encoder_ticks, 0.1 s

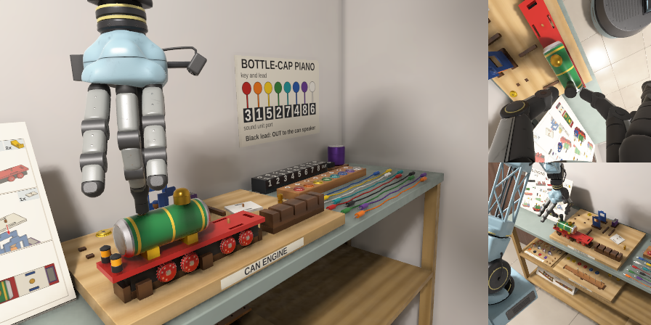R joints -8 38 20 103 -18 42 -119, 669 264 195, 0 1 -100, -91 40 0, 38, tips 0 -33 176, 30 124 157, 0 29 178, -30 124 157. Torso joints 596. Camera 229 402 280, 80 -57 -19, -59 -81 -6
1954,2478,2275,3220,1848,2528,697,38,0,-33,176,30,124,157,0,29,178,-30,124,157,596

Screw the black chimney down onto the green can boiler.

2010,2498,2349,3222,1777,2533,468,38,0,-32,176,30,124,157,0,29,177,-30,125,158,596
